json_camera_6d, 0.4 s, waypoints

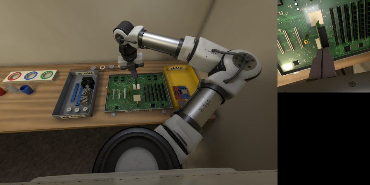R -21 -90 574, 14 56 81, 99 -13 -8, 0. Base. Head -2 54. Camera 1410, 0 -58 -81
{"arm": {"position": [-0.021, -0.090, 0.574], "rotation": [-0.061, -0.815, 0.577, 0.988, -0.131, -0.080], "gripper": 0.000}, "base": [0.000, 0.000, 0.000], "head": [-0.039, 0.951]}

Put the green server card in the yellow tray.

{"arm": {"position": [0.134, -0.082, 0.596], "rotation": [-0.063, -0.811, 0.581, 0.961, -0.206, -0.184], "gripper": 0.000}, "base": [0.000, 0.000, 0.000], "head": [-0.039, 0.950]}
